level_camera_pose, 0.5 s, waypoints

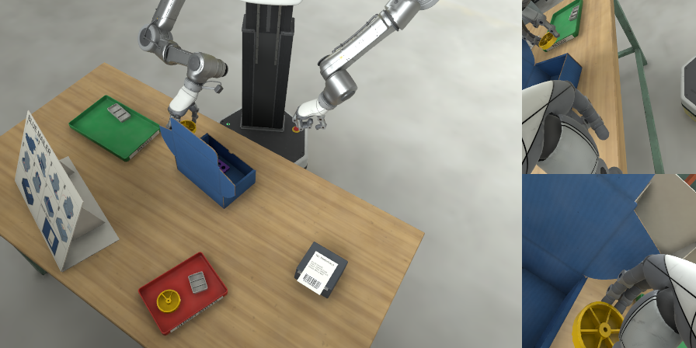R -223 1125 1022, 0 100 0, -71 0 -71, 60, tips 12 10 134, 26 86 135, 7 86 135, -11 46 60. L 216 1103 1011, 18 98 -3, 97 -18 -17, 21, tips 15 -25 122, 17 -77 123, 7 -47 80, -11 -44 71. Base. Camera 2052, 3 81 59, 100 -4 0
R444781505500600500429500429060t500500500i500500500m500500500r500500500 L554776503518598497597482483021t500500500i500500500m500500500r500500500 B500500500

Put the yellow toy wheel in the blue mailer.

R478784471500600500432500427046t501516499i499493499m500493499r500499500 Lt500501500m500501499
